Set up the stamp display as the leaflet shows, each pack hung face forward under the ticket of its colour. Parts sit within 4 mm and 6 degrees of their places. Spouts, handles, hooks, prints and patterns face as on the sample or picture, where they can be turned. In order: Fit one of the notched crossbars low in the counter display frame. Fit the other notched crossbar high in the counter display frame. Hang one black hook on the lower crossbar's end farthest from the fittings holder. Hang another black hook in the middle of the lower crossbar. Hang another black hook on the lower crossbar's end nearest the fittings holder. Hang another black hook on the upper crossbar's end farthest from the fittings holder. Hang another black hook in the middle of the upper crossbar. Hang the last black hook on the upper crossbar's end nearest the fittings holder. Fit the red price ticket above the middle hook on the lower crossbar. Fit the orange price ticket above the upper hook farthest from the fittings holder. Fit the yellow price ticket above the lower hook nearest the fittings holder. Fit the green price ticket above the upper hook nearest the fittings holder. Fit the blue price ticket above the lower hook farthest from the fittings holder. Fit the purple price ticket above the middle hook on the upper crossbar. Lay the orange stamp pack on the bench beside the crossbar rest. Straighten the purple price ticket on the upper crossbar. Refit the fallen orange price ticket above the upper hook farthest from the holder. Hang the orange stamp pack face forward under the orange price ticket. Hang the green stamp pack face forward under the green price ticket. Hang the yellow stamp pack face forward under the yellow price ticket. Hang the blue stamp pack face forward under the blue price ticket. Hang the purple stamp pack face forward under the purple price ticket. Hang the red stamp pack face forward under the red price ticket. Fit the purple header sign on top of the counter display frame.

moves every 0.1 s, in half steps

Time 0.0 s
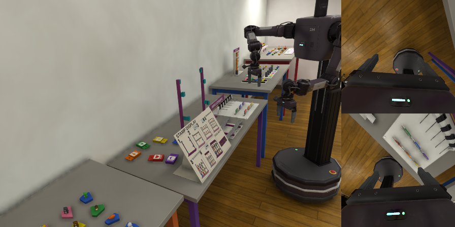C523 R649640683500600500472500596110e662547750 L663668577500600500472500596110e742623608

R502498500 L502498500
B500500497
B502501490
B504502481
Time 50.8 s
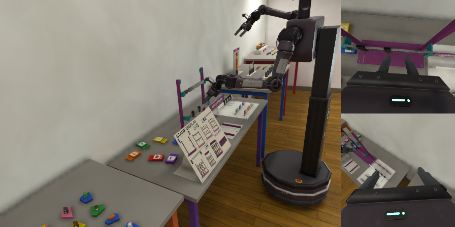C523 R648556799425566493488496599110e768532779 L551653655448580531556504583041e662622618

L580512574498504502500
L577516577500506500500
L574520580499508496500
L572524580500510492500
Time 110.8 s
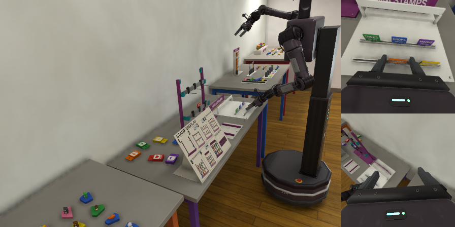C523 R648556799425566493488496599110e768532779 L642695698437565543556500583064e700619601

hold
hold
hold
hold
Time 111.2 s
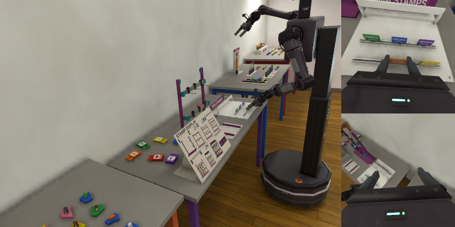C523 R648556799425566493488496599110e768532779 L642695698437565543556500583048e700619601

hold
hold
L500470498
L497442497e498492480
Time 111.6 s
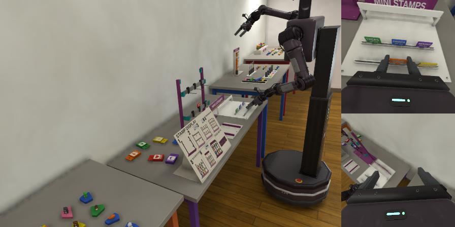C523 R648556799425566493488496599110e768532779 L642690698437565543556500583048e700618600

L488434491500506498500
L472438486497514495500
L454436478496524491500
L440432471495530489500
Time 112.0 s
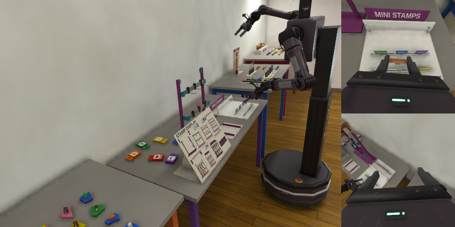C523 R648556799425566493488496599110e768531779 L634676695447569549567499574048e694615589

L433432466496526491500
L430436461495520495500
L425438458495514497500
L423438458498508498500
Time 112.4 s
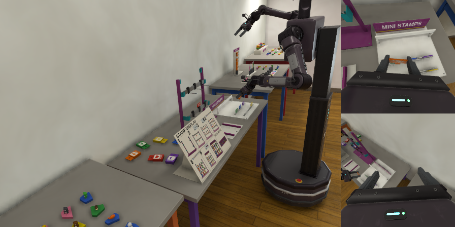C523 R648556799426566493488496599110e768531779 L618662686456573553576499565048e681609577

L422440456498504500500
L422444454498502502500
L419444453499498504500
L418444453499496506500
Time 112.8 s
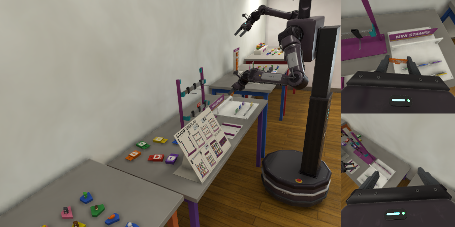C523 R648556799425566493488496599110e768532779 L602651678455572552576501564048e674606573

L418444453499496506500
L418446453497494507500
L415446452497490507500
L415446452500490508500
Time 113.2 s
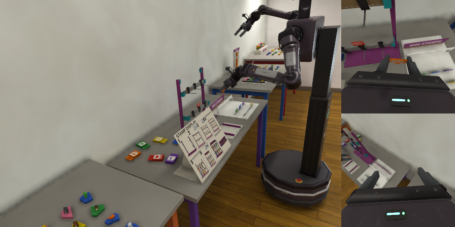C523 R648556799426566493488496599110e768531779 L581637666447570548572506569048e666604573

L417444451500490508500
L417446449500488508500
L415446452500488510500e455482500
L417446451500490508500
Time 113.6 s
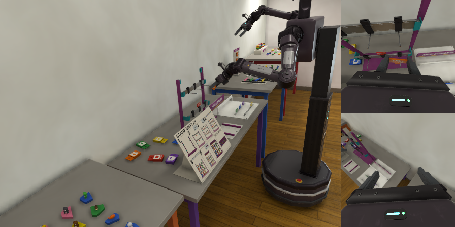C523 R648556799426566493488496599110e768532779 L562626656439566544566511575048e658601573

L417446449500490508500
L417448449502488508500
L417448449502488508500
L416450447501490506500
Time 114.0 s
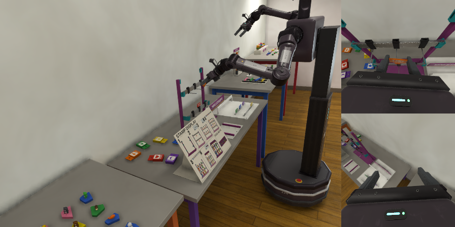C523 R648556799426566493488496599110e768532779 L543615644432562539559513580048e649596574

L418452447503490505500
L422458448505492503500
L434472453507496496500
L446488463510498491500
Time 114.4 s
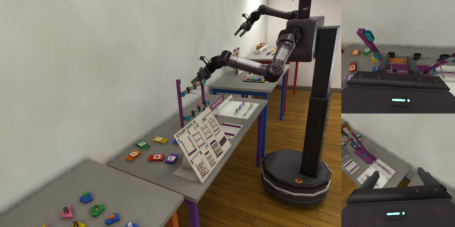C523 R648556799426566493488496599110e768532779 L526608634432561539555509583048e639590575

L452500480512500491500
L456504496510502491500
L463508508507502494500e461472519
L471510515
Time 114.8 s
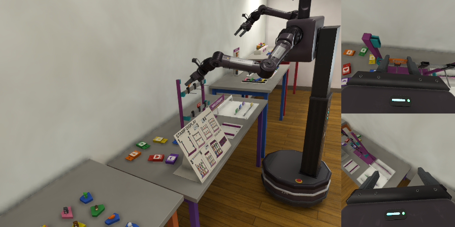C523 R648556799426566493488496599110e768532779 L516610634436562544556500583048e631584578

L486506511
hold
hold
hold
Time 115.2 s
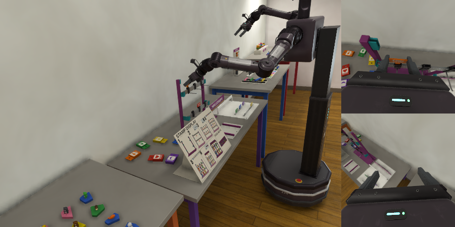C523 R648556799426566493488496599110e768532779 L515610635435562544556500583048e629583580

hold
hold
L505496503
L507496503
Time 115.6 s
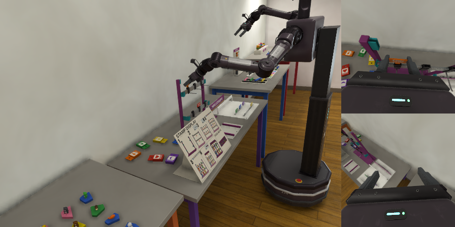C523 R648556799426566493488496599110e768532779 L515610635435562544556500583048e629583580

hold
hold
hold
hold
L506498499
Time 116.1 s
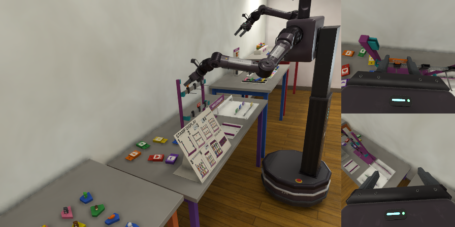C523 R648556799426566493488496599110e768532779 L515610635435562544556500583048e629583580

L506500499
L504504499
L504506499
hold
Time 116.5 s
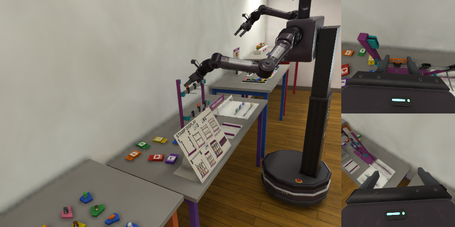C523 R648556799426566493488496599110e768532779 L515611635435562544556500583048e630584580

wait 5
L504496499
hold
hold
hold
L504502499500500502500
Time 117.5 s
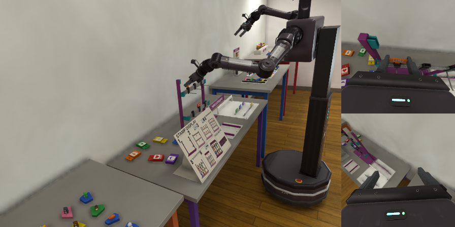C523 R648556799426566493488496599110e768532779 L515611635435562544556500583048e630584580

L504504499503500503500
L504506501503500503500
L504506501503500503500
hold
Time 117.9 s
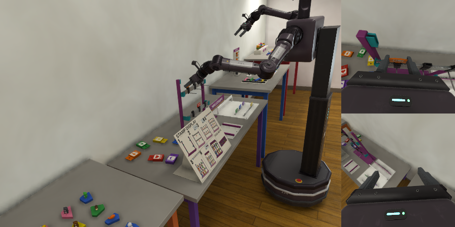C523 R648556799426566493488496599110e768532779 L515613635434560545556500583048e631586579

L504500499500500502500
hold
hold
L504496501500500500516
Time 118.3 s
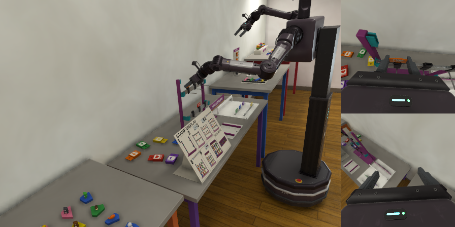C523 R648556799426566493488496599110e768532779 L515613635433559545556500583048e632586579

hold
hold
hold
hold
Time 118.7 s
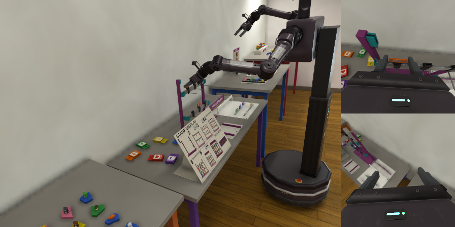C523 R648556799426566493488496599110e768532779 L515613635433559545556500583056e632586579

hold
hold
L502498500
hold
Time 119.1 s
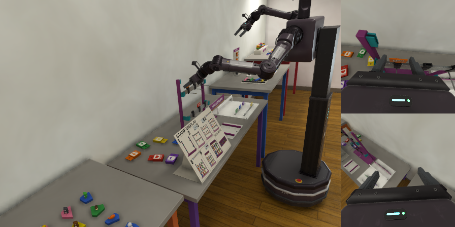C523 R648556799426566493488496599110e768532779 L515613635433559545556500583064e632586579

L504498499
hold
hold
L529490485
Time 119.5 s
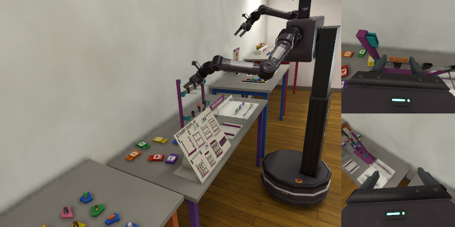C523 R648556799426566493488496599110e768532779 L516613634433559545556500583064e632586579

L557486473498498502500
L578498482495492507500
L588512498491484512500
L592524516489480515500
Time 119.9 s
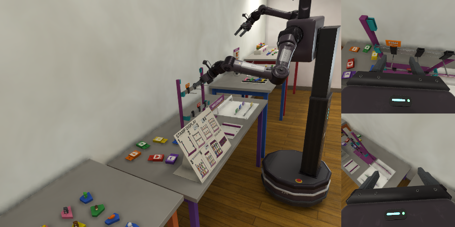C523 R648556799426566493488496599110e768532779 L533614632426557536549508587064e646594573

L591532529489478513500
L588538537491482506500
L586542544496488501500
L584546546501492496500
